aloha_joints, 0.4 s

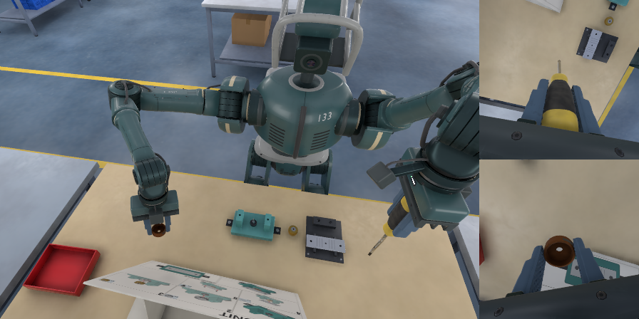R joints 126 67 -122 111 -86 84 13, 439 -348 111, 14 -8 -99, -45 88 -14, 37. L joints 145 17 -127 60 -38 105 126, 479 159 380, -1 0 -100, -100 -5 1, 29. Torso joints 331. Base. Camera 758 -59 790, -66 -13 -74, -18 98 -1
[2.529, 0.294, -2.212, 1.052, -0.667, 1.832, 2.193, 0.26, 2.200, 1.169, -2.130, 1.939, -1.502, 1.461, 0.231, 0.34, 0.331, 0.000, 0.000, 0.000]

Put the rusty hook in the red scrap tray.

[2.529, 0.293, -2.212, 1.050, -0.667, 1.833, 2.193, 0.00, 2.173, 1.220, -2.144, 1.685, -1.583, 1.422, 0.362, 0.25, 0.331, 0.000, 0.000, 0.000]
